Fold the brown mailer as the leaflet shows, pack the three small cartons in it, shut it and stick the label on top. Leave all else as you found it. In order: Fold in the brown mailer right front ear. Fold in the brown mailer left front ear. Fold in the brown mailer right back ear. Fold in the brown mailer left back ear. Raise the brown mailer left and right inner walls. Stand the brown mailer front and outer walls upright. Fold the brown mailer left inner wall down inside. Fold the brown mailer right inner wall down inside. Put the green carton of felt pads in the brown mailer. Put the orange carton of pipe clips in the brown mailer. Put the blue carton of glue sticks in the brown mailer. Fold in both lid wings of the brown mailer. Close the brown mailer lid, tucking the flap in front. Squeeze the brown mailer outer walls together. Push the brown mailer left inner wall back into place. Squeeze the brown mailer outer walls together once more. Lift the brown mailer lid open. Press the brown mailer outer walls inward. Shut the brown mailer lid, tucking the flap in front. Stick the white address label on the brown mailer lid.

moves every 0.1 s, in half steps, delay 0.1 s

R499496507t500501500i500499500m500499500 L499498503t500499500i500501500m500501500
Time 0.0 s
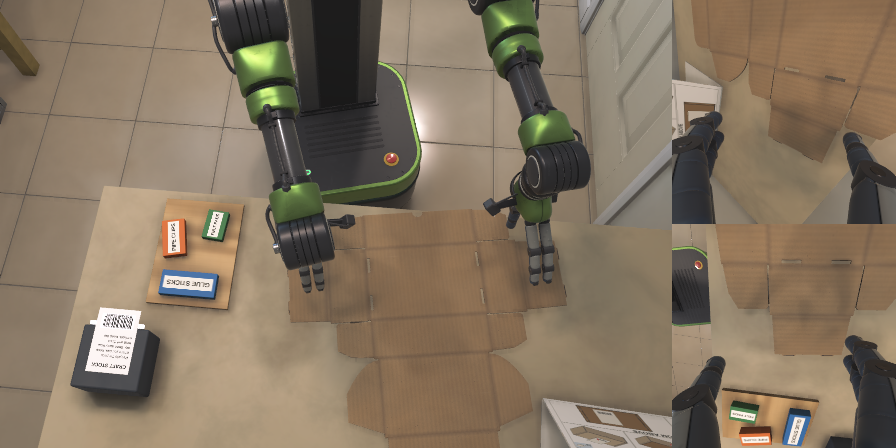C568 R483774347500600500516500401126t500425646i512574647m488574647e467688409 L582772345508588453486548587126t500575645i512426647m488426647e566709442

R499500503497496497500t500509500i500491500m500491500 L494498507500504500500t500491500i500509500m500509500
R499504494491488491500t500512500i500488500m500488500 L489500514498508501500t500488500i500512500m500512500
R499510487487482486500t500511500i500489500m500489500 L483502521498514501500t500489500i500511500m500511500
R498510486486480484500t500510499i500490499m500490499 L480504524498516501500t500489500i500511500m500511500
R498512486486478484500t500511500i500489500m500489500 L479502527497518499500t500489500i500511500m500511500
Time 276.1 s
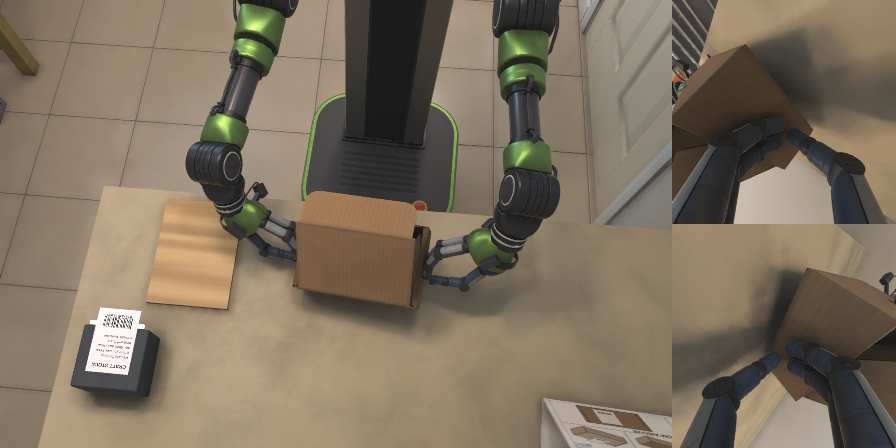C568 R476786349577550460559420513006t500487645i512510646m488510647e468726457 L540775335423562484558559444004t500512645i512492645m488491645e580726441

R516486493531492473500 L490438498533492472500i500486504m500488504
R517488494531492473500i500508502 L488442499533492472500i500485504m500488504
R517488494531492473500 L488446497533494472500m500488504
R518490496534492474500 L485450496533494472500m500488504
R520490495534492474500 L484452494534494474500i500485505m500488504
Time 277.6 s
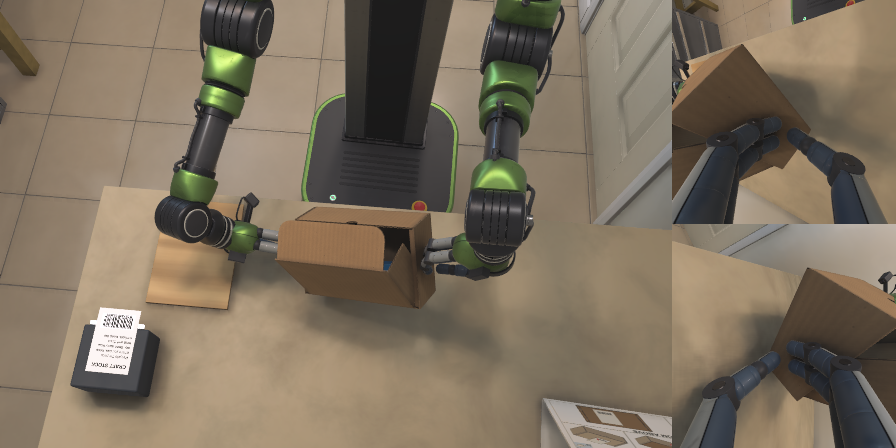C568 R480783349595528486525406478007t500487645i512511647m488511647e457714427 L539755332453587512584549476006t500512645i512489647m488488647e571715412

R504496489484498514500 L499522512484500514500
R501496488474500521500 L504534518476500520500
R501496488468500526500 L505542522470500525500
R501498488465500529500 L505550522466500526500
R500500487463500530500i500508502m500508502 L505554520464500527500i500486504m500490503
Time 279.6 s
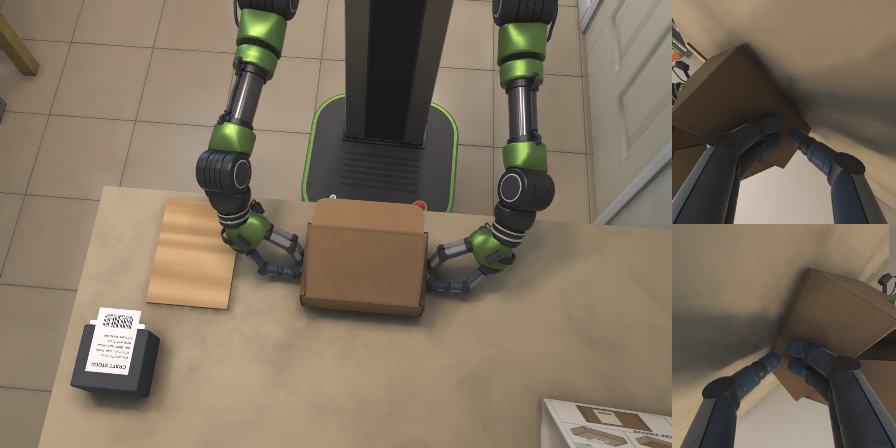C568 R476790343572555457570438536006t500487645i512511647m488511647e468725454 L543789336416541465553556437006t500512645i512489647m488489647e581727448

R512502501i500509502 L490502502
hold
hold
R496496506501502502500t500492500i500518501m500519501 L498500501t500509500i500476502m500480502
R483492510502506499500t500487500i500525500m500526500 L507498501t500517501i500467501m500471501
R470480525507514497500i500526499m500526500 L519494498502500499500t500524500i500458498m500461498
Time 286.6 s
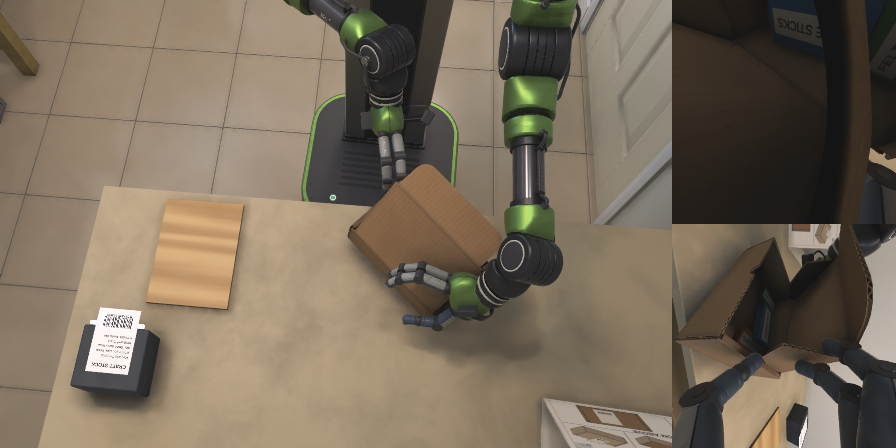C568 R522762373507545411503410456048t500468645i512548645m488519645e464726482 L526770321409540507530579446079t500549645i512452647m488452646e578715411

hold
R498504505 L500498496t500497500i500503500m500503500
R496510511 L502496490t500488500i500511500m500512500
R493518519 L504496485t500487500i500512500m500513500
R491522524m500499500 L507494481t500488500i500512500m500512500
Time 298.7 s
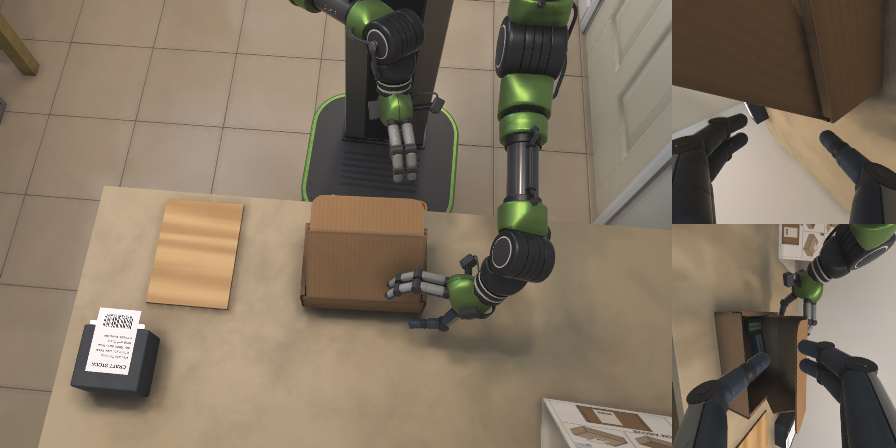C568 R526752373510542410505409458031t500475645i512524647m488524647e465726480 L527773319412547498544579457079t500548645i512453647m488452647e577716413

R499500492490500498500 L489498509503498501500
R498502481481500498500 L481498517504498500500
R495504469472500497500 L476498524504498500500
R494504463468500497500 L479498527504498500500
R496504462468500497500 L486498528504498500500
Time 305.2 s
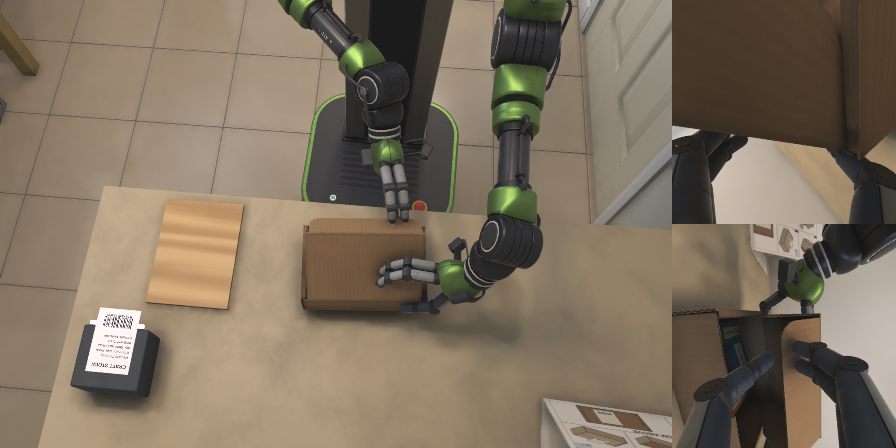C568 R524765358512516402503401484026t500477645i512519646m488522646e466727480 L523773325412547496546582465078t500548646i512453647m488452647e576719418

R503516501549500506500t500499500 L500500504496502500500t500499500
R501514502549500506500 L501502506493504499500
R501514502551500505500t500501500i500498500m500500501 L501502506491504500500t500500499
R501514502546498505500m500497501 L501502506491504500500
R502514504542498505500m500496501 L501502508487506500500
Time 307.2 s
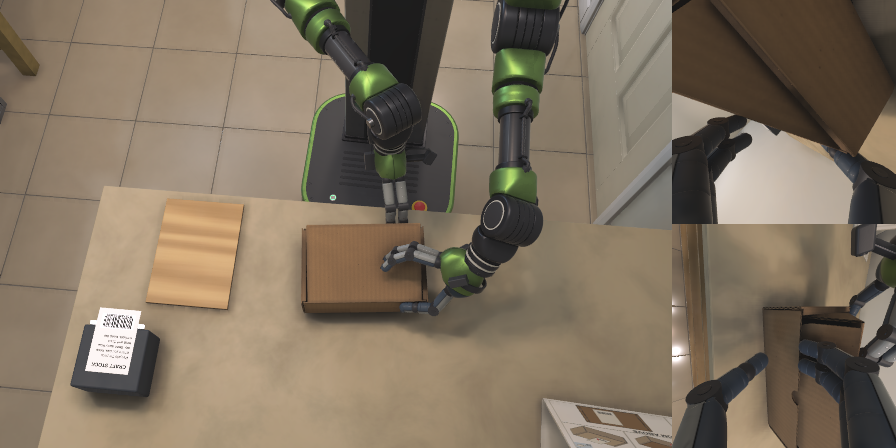C568 R524781365508573432510432428032t500474645i512524646m488523646e477727464 L525775330412547495535558427072t500545646i512453646m488459647e578723430

L501504508491500500500t500498500i500505500m500499500
R502496504m500508501 L503506512481502498500t500499500
R498492514m500509501 L505510515472506497500t500500499i500504500m500498500
R493486527 L507512515467512495500t500501500
R482478539m500508502 L507514515465516496500i500503500m500498500
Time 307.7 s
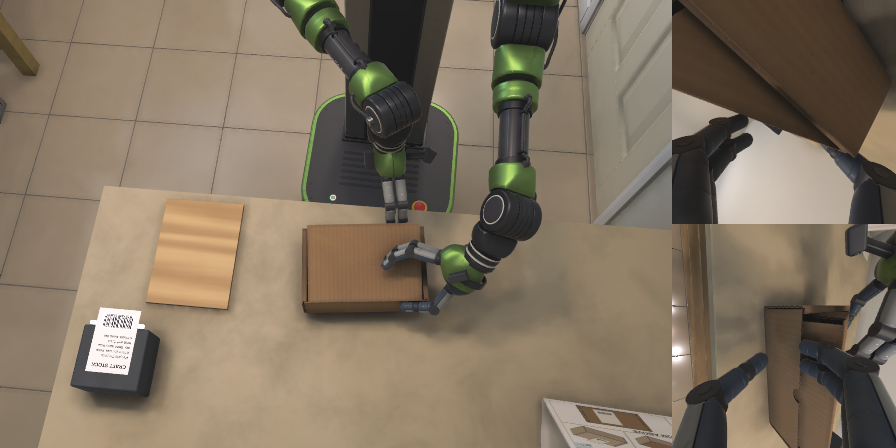C568 R523780366508573432510432428034t500474645i512524646m488525646e476727465 L525776331412547492534550420073t500546645i512454646m488458647e579724433

R471472548 L507514510467516495500i500502500
R464472547m500497500 L506512508470516496500t500499500i500503500
R460472542m500494499 L506512508474514496500
R462476533m500494499 L503510507479510498500t500501500i500499500m500496500
R468480526 L502506505484508499500t500499500i500502500m500500499
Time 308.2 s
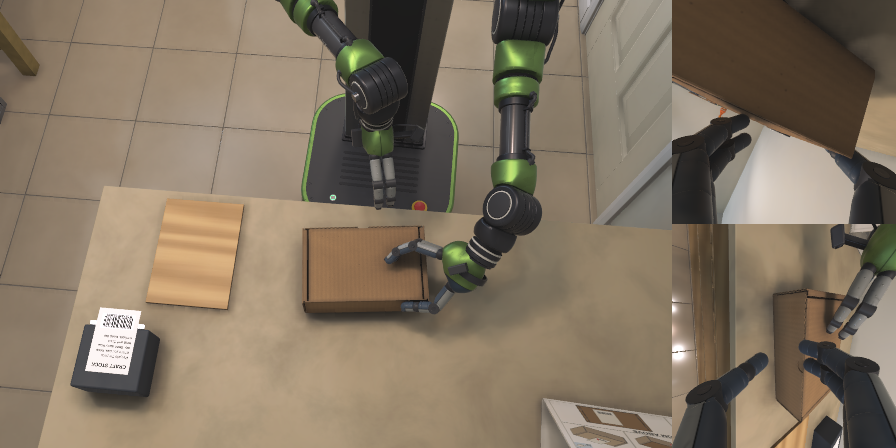C568 R517775375509573432510432428035t500474645i512524646m488528647e471727474 L526779332412548492525531408074t500546645i512455646m488456647e579725436

R481488515m500498500 Lm500501500
R491494509 Lt500501500i500499500m500498500
L502506504
hold
Lt500502500i500499500m500498500
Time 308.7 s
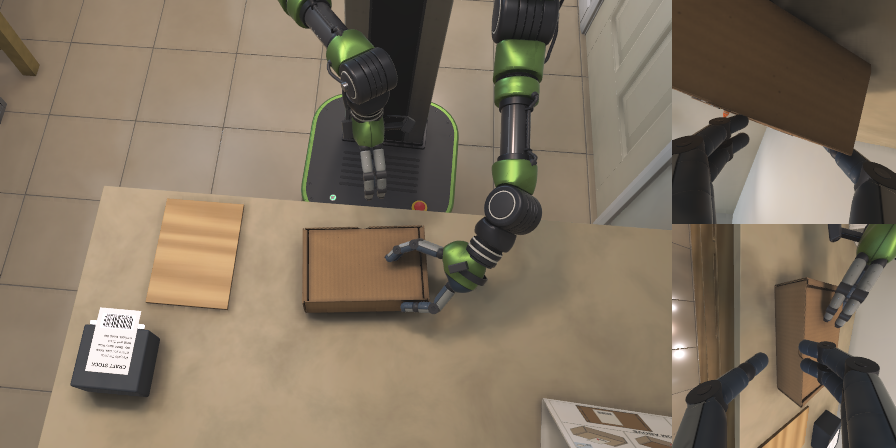C568 R514773377509573432510432428033t500474645i512524646m488525647e469727478 L526779332412547492523527407077t500547645i512453646m488454647e580725436

hold
Li500499501
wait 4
R477490504t500501500m500499500 L499502503506496499500t500495500i500504500m500505500
R453480504t500506498i500496499m500495498 L499500498513492500500
R421470501497500499500t500503500i500497500m500496500 L498496495518490501500t500495500i500505500
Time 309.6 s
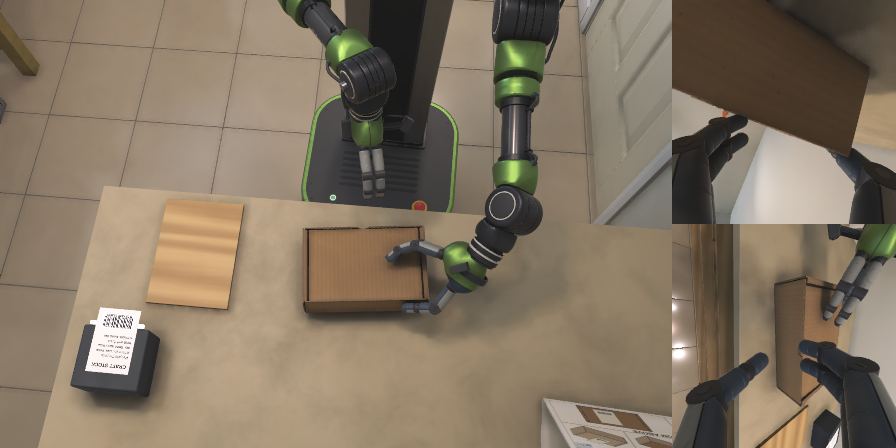C568 R512772377509573432510432428033t500475645i512524646m488524647e469727478 L527779332412547492524529408076t500547645i512453647m488455647e580725436

R398464498496498500500t500506499i500495499m500495499 L495490489521488502500t500499500m500505500
R382466492491498500500t500513496i500490497m500490497 L495482485523486503500t500501500i500505500m500505500
R373470485488498499500t500502500i500498500m500498500 L497476479525486502500i500505500m500505500
R368480476485498496500t500496501i500503501m500503501 L497472475525486502500i500505500m500505500
R368486470480498496500t500492503i500505502 L498470472522488501500i500505500m500505500
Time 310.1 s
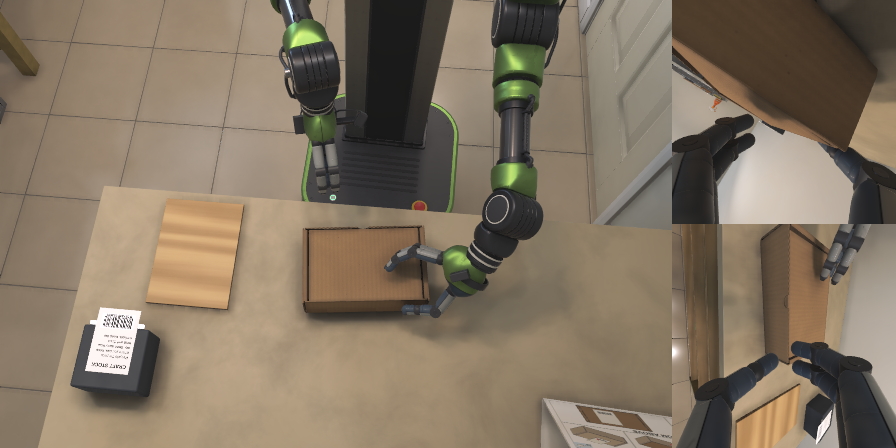C568 R490766375511570429510428431015t500484643i512517645m488516645e469726486 L526776329412547491532544416067t500545645i512460647m488461647e579724434

R370492465478498495500 L502464481516490501500i500505500m500505500
R369494463478500495500 L510456489511492500500i500505500m500505500
R370496460478500495500 L520448500513490499500i500505500m500505500
R370496456479498497500 L524444504518484496500i500505500m500505500
R370498451480498496500 L526450508524476496500i500505500m500505500
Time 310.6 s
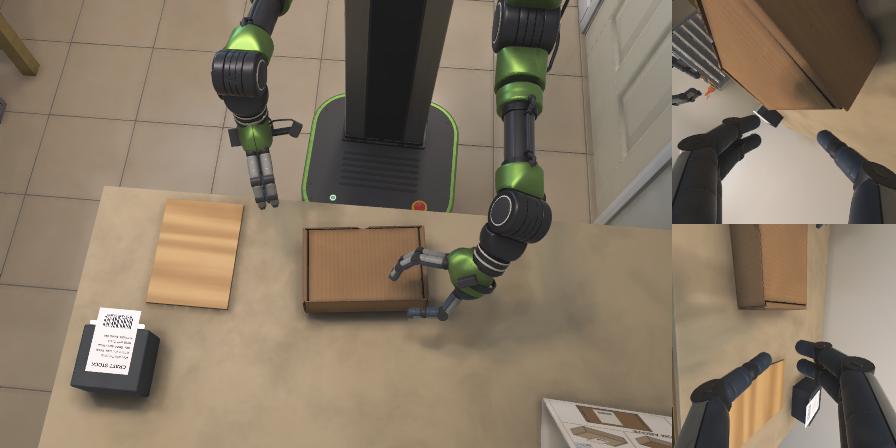C568 R463764367516558420507419442026t500478646i512521646m488521646e475726486 L528768326413548490538553424061t500545645i512467647m488468647e579723430

R373500448483500497500 L523460507528472494500i500505500m500505500
R375502443486500498500 L521472508530468493500i500506500m500506500
R378502439488500497500 L518478510532468492500i500506500m500506500
R381504436488500497500 L516484510532468492500i500506500m500506500
R380502434488500497500 L513486509532470492500i500506500m500506500
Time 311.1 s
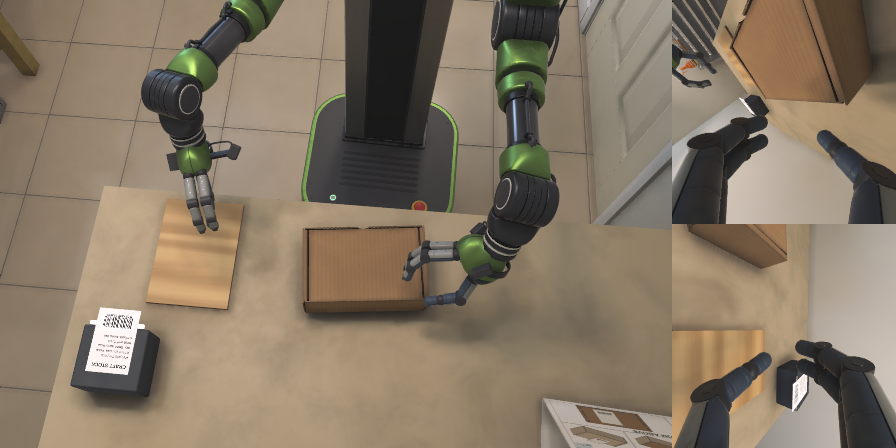C568 R437764355519548414505412452026t500478646i512521646m488521646e472727471 L532761327418555483555565447053t500545645i512475647m488476647e579724432

R382502433488500499500 L509490509532470492500i500506500m500506500
R382502435490500498500 L507492510532470492500i500506500m500506500
R385502436490500498500 L505494511530470493500i500506500m500506500
R389502439490500498500 L505498511530470493500i500506500m500506500
R403502445490500498500 L503500512532470492500i500506500m500506500
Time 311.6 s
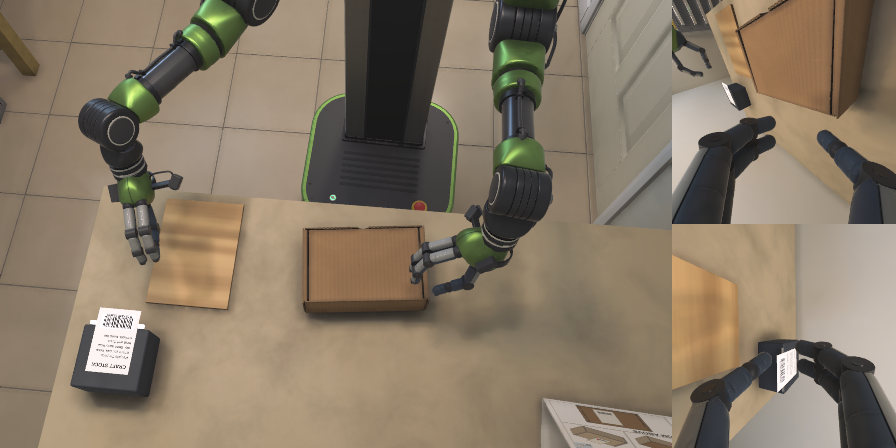C568 R412765341521540411504409460026t500478646i512521646m488521646e457724453 L534760329426564478567570476044t500545645i512483647m488485647e577723430

R420500455493500499500 L500502511532468492500i500506500m500506500
R450498472 L500502511532468492500i500506500m500506500
R475498487 L499504512532468492500i500506500m500506500
L499504512532470492500i500506499m500505499
L498504510530472493500t500496500i500503499
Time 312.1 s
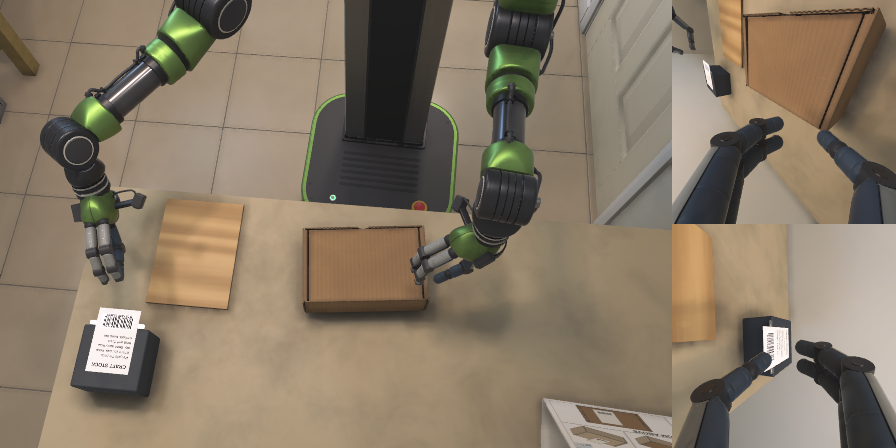C568 R399766333521536409503407463026t500478646i512521646m488521646e445718442 L534761331435573478573568508036t500545645i512492647m488493647e575722426

L499504507522480495500t500489499i500506497m500507497
Lt500495500i500502500m500501500
L502500504t500495500
Lt500495500
Lt500495500
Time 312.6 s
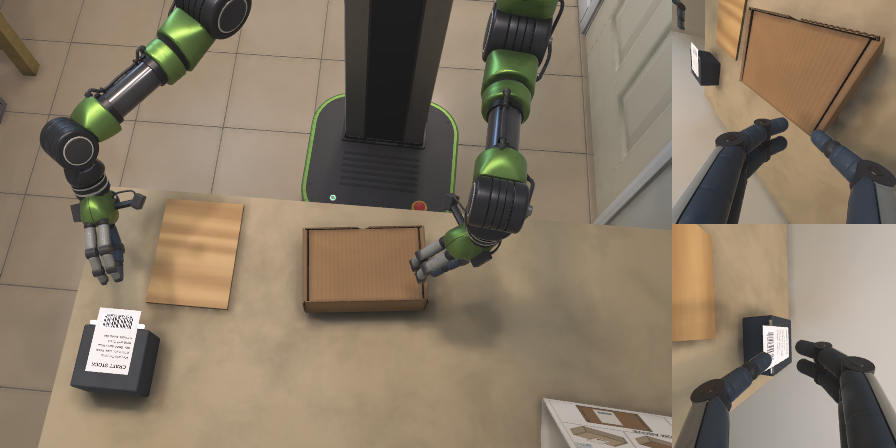C568 R399766333521537409503407463026t500478646i512521646m488521646e445718442 L534762331440577480573564524024t500537645i512496646m488497646e574720422

Lt500495500
Lt500495500
Lt500495500
R503496501 L503500501t500495500
Lt500495500
R503496503 Lt500495500
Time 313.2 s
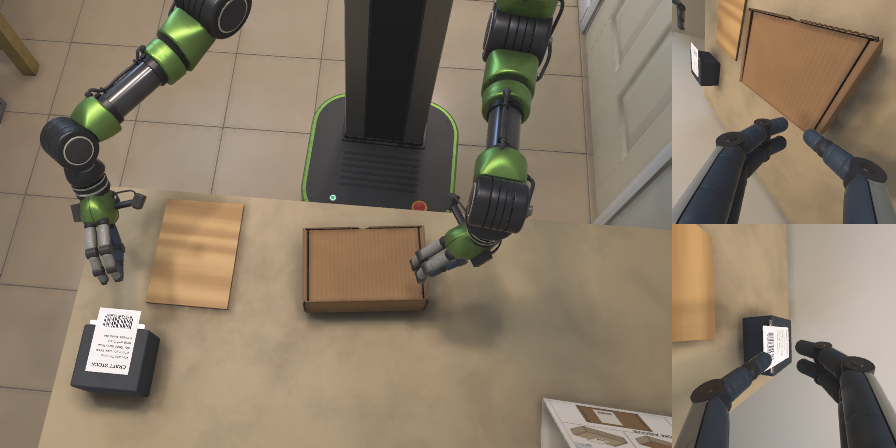C568 R399765333521537409503407463026t500478646i512521646m488521646e445718442 L534762332440577480573564524015t500528645i512496646m488496646e574720422

Lt500496500
Lt500496500
Lt500496500
Lt500496500
Lt500496500
Lt500496500
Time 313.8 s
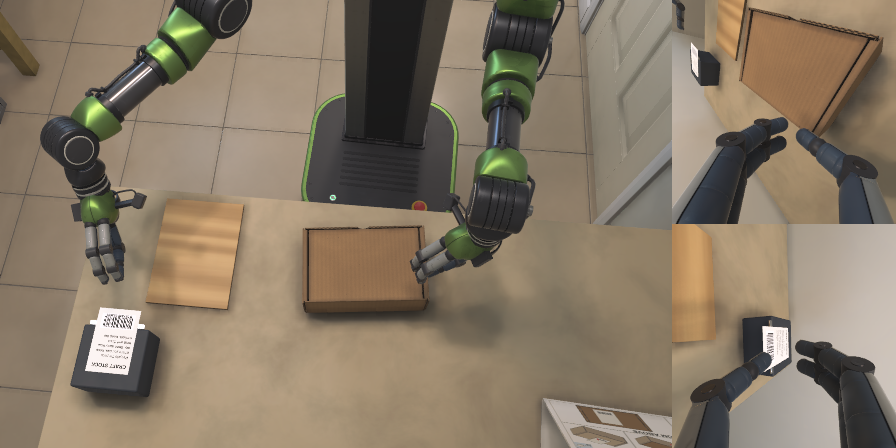C568 R399765333521537409503407463026t500478646i512521646m488521646e445718442 L534762331440577480573564524008t500521645i512496646m488496646e574720422

Lt500496500
Lt500496500
Lt500496500
R503504501498500501500 Lt500496500
R503528497487500501500 Lt500496500
R502554490479500503500 Lt500496500
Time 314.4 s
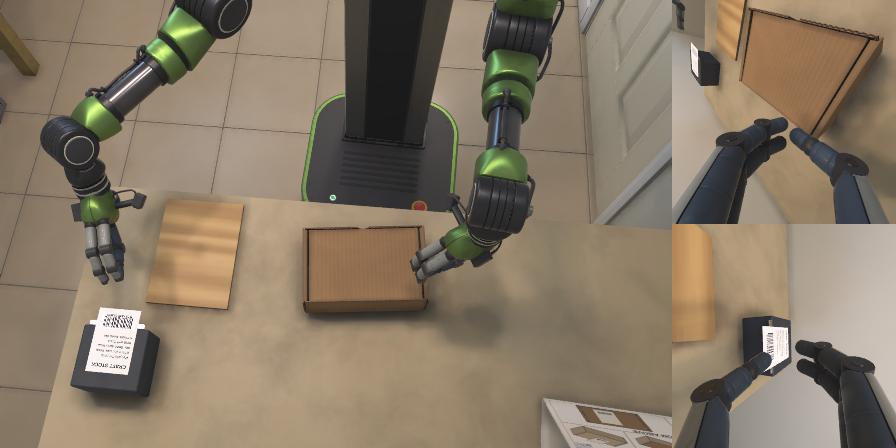C568 R399766333521537409503407463026t500478646i512521646m488521646e445718442 L534762331440577480573564524001t500514645i512496646m488496646e574720422

R501570478473500503500 Lt500496500
R499568468475502503500 Lt500496500
R497548460481502502500 Lt500496500
R497526455
R497510455 Lt500495497i500505498m500505498
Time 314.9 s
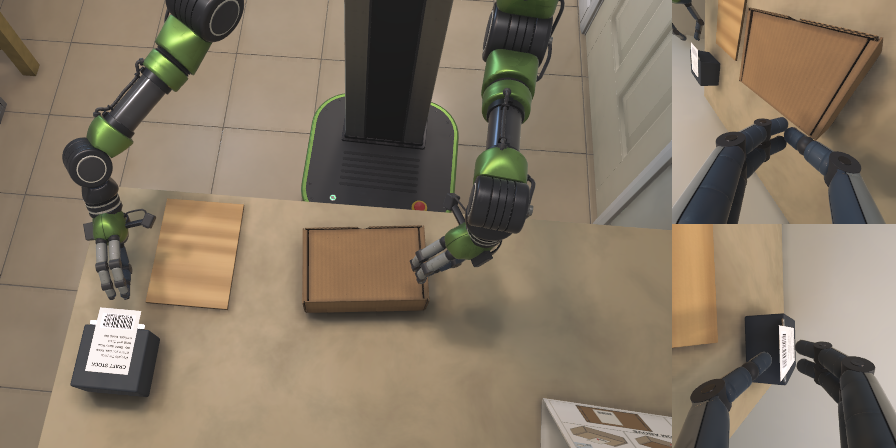C568 R399778328521522405504402478026t500478646i512521646m488521646e441715437 L534762332440577480573564524000t500508645i512496646m488496646e574720422

R499502463 L503498503t500489495i500510496m500509496
Lt500486492i500512494m500512494
R500496491 Lt500494497i500506497m500506497
Lt500501500i500500501m500501500
Lt500501501i500500501m500500501
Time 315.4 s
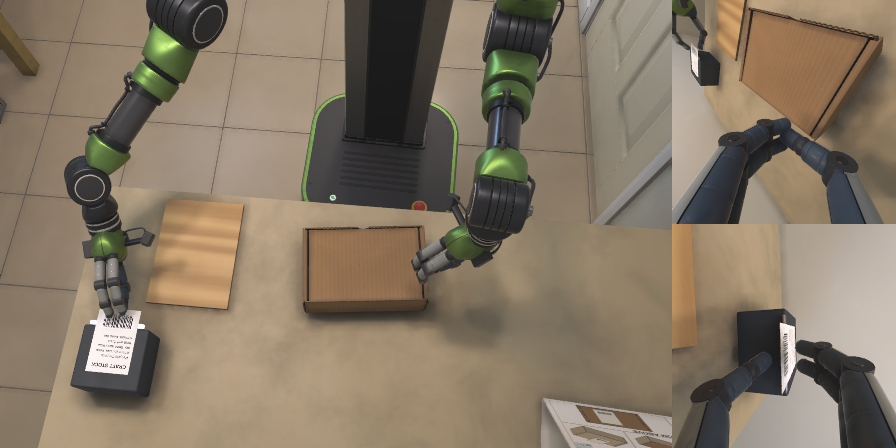C568 R398779321520520404504402480026t500478646i512521646m488521646e437709430 L534762331440577480573564524000t500504643i512499645m488499645e574720423

Li500501500m500501500
Rt500501500 Li500501499m500501499
Rt500505500i500496500m500496500 Lm500501499
hold
Rt500505500i500495500m500496500
Rt500505500i500495500m500496500
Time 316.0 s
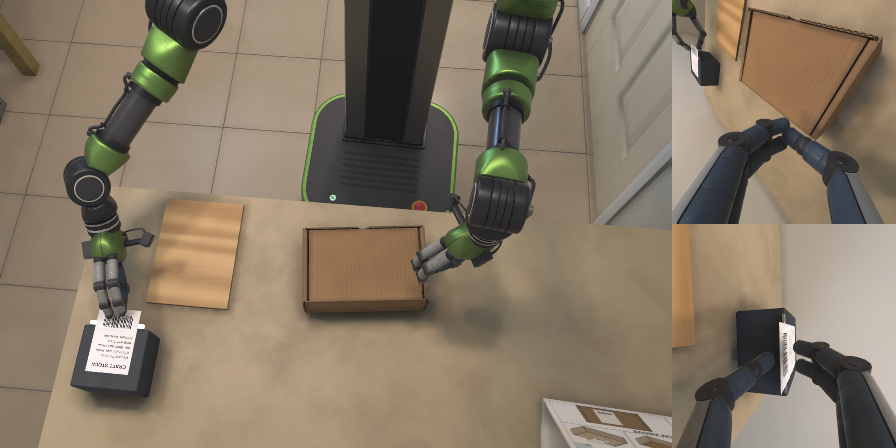C568 R398779321520521404505402480019t500482646i512518646m488518646e437709429 L534762332440577480573564524000t500507645i512498646m488498646e574720422

R503498503t500505500i500496500m500496500
Rt500505500i500495500m500496500
Rt500505500i500495500m500496500
Rt500505500i500495500m500496500
Rt500505500i500495500m500496500
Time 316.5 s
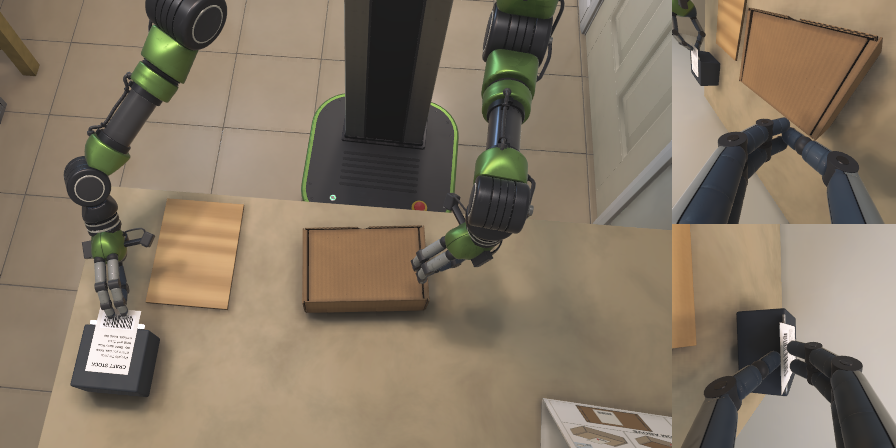C568 R398779321520521404505402480004t500490646i512510647m488512646e437709429 L534762332440577480573564524000t500506645i512498646m488498646e574720422

Rt500505500i500495500m500496500
Ri500495500m500496500
Ri500500499m500496501
Rt500502499i500500499m500495500
Rt500505498i500496498m500498499
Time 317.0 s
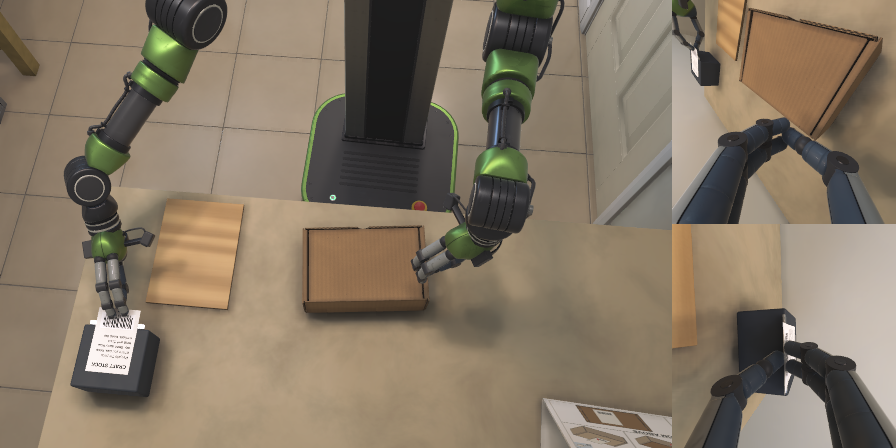C568 R398779321520521404504402480000t500492646i512509647m488508647e437709430 L534762332440577480573564524000t500506645i512498646m488498646e574720422

Rt500509496i500492497m500496497
Rt500512494i500489496m500493496
Rt500512494m500492496
hold
hold
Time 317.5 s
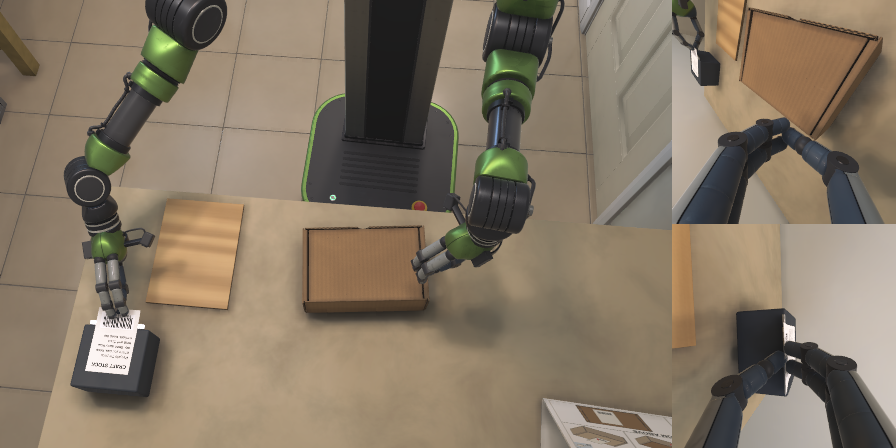C568 R398779321520521404504402480000t500494645i512508647m488507646e437709429 L534762331440577480573564524000t500506645i512498646m488498646e574720422

R502484505
R502468510
R504448514
R506430517t500510495i500491497
R511408519
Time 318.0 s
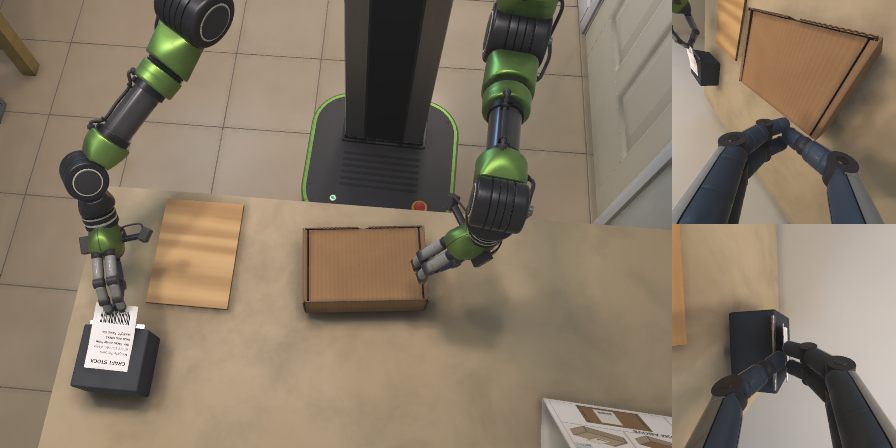C568 R398774322520521404505402480000t500495645i512507646m488507646e439712433 L534762331440577480573564524000t500506645i512498646m488498646e574720422

R522396523
R554408528500498500500
R587430533498496501500
R615460536
R627480537497494499500
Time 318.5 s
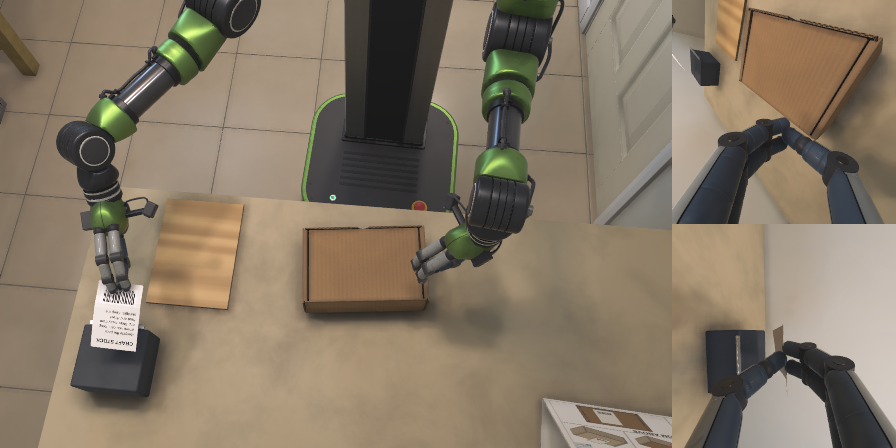C568 R408757327521521404505402479000t500494645i512507647m488507646e449720443 L534762332440577480573564524000t500506645i512498646m488498646e574720422

R633492536
R633498536499494498500
R632498534500494500500
R632500534
R632498534498494501500
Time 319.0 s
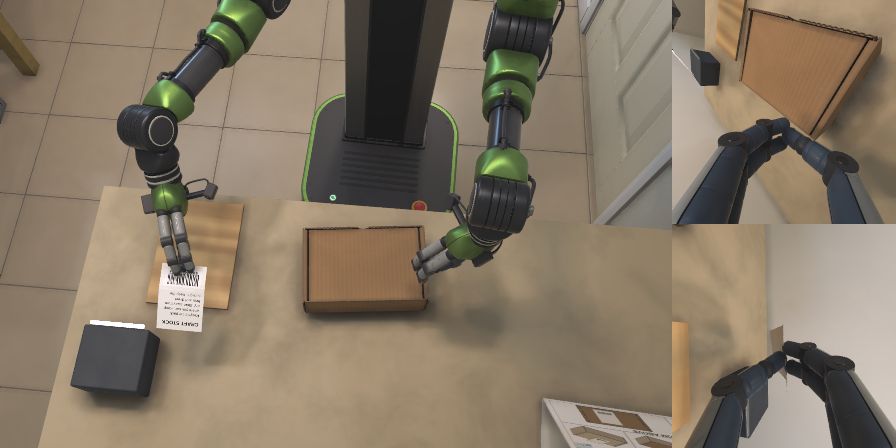C568 R435755334523521405506402479000t500494645i512507647m488507646e464726457 L534762332440577480573564524000t500506645i512498646m488498646e574720422

R633500536
R631498537497494499500
R630500535
R630498535500494500500
R630500535500494500500
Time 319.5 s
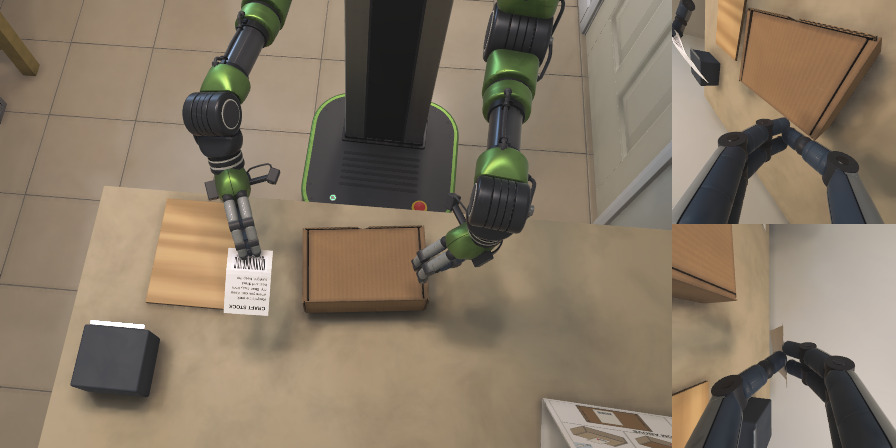C568 R462755341526521406506402480000t500494645i512507647m488507646e472727472 L534762332440577480573564524000t500506645i512498646m488498646e574720422

R630500535500494500500
R630498535499494498500
R628498536499494498500
R623498534
R610498529500496500500
